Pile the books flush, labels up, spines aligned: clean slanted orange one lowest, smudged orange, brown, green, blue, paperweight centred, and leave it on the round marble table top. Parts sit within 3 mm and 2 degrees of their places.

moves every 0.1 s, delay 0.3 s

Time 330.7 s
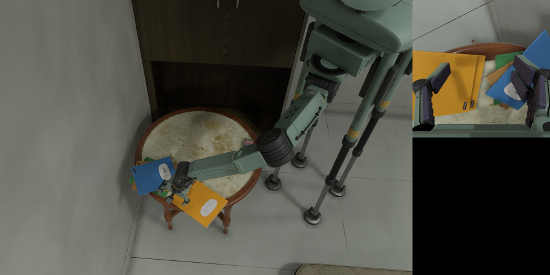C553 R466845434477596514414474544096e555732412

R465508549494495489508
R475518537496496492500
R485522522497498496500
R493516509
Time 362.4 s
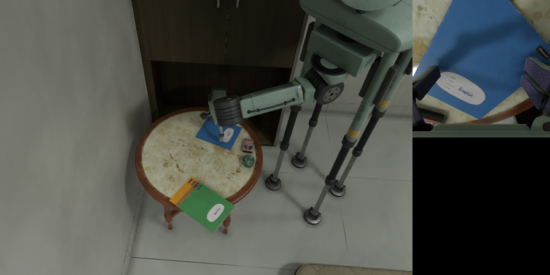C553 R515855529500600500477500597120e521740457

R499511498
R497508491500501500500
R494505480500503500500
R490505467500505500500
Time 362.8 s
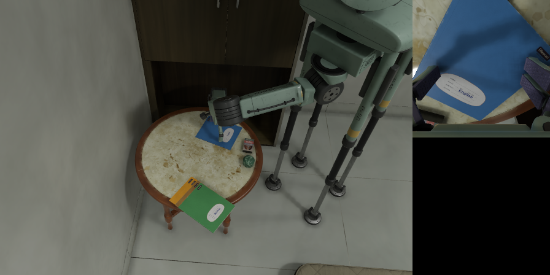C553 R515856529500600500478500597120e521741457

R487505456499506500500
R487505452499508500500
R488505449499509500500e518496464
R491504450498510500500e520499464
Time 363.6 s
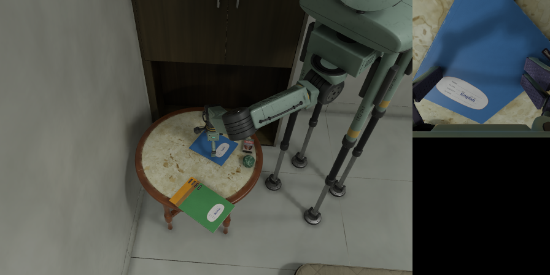C553 R508857505500600502494498600120e530738438

R513504452e529501470
R523504456498499500500e536504466
R532504461498497499500
R538504464498497499500e540506471
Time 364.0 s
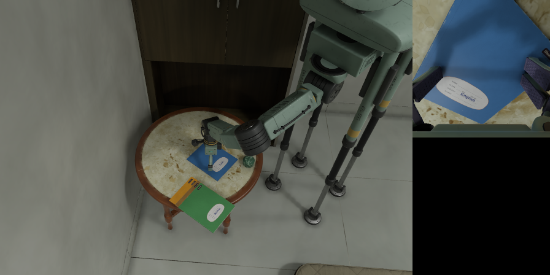C553 R507857485500600502503498600120e540737424

R540504466498497499500e544506471
R542504467e547505473
R539504469498500500500e547505477
R533504474498501499500e538502483
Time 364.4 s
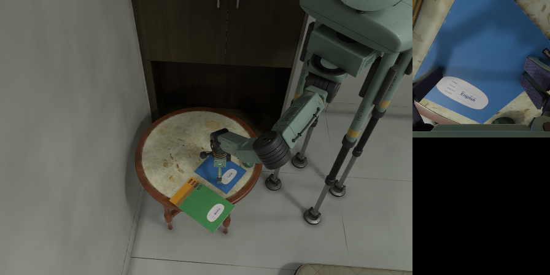C553 R518857470500600502500498600120e556738411

R524504482498502499500
R512504490
hold
hold
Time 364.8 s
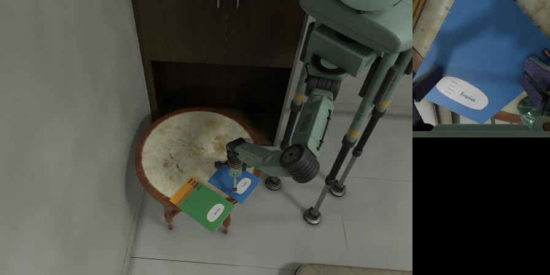C553 R533857458499600502499498600120e575739401

R511487491504497502490
R519472485509494505490
R523472484515492508471e575473486
R523484486519491509464e586492492
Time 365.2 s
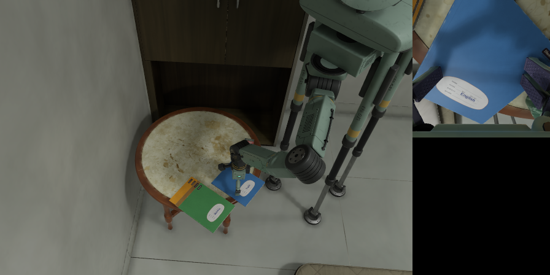C553 R535857456500600502500498600120e577738400

R523492485522490510500e594508500
R521494485522490510469
R520495485522489511500e582519516
R518498486521489511479e581536525
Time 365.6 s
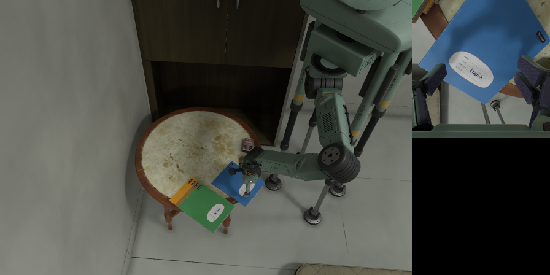C553 R544848450489597520491479597101e604730395

R518501487522489511500
R516502489522490511489
R514504491522490511500
R512506491522490511487
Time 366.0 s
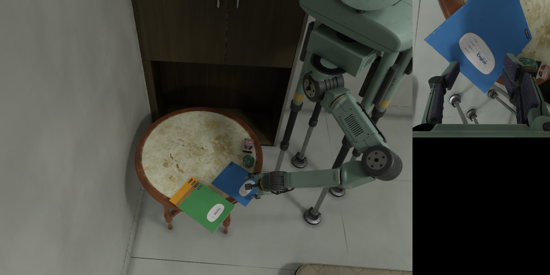C553 R552847444470584545482449584065e639738401

R510508492521490510500
R510511492522490511488
R509512493522490511500
R508513493522489511489
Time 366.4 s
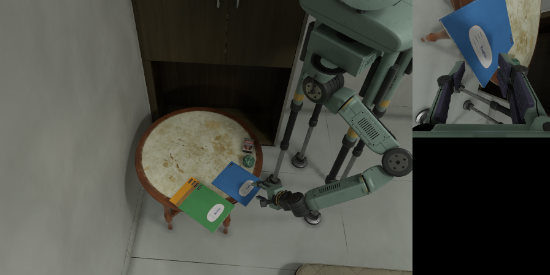C553 R558848440451561562481423561050e661759418

R507513494521489510500
R504513496521490510491
R496513503520491509500
R486511510516493507495
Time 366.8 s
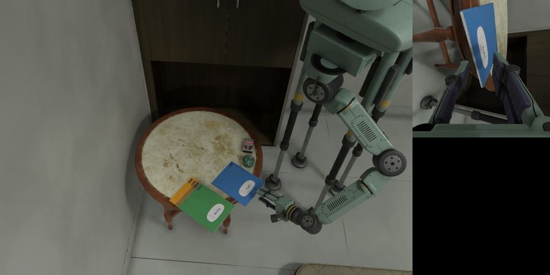C553 R562852436433531568488406531035e665778431

R481507515509496504500
R481503515504498502500
R488500510
hold
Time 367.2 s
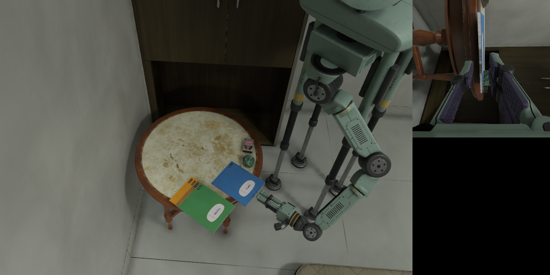C553 R561857437422503563499400503023e659793440

R499500500
hold
R500500500
R502500499
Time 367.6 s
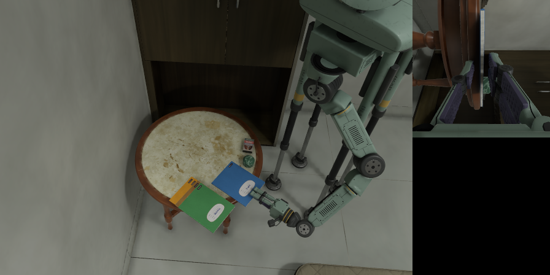C553 R555858442421499562501400499023e657796442

R504500498
hold
hold
hold
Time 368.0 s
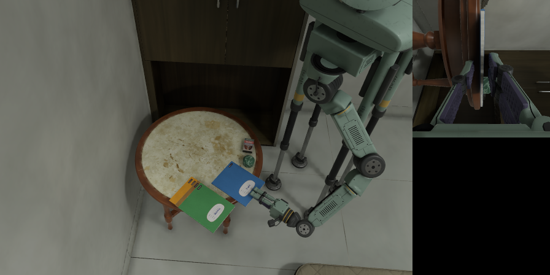C553 R556858441421499562500400500023e657796442

R500500500500500499477
hold
hold
hold
hold
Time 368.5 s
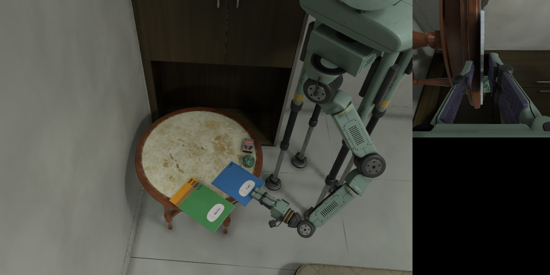C553 R556858441421500562500400500023e658796442

hold
hold
hold
R500498499
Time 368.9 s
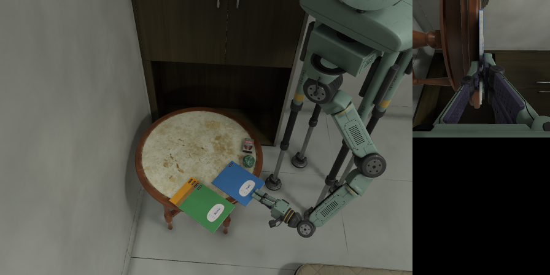C553 R556858441421500562500400500005e658796442

R497483496
R492469491
R480472479
R469484467500500501500
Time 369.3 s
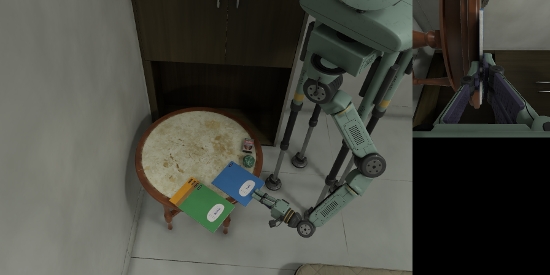C553 R556858441421500562500400500004e658796442

R462495459
R461499458
R461500458
R461500457500498500500
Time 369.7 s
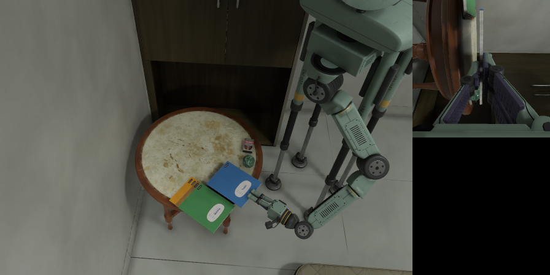C553 R549848433422501562499400500004e656792436

R464503460
R470507467
R481512479
R491515492
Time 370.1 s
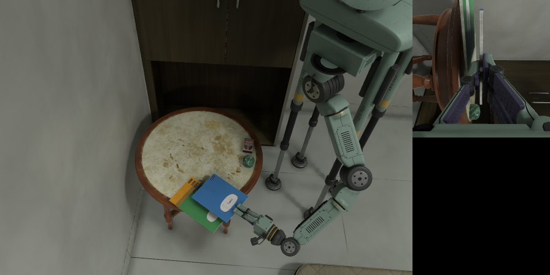C553 R533848415422500562500400500004e637795425

R498511498
R500505500
hold
hold
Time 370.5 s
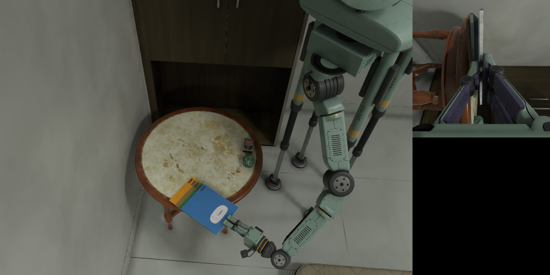C553 R525852406421501561499400500004e622796421

R501501501
hold
hold
hold
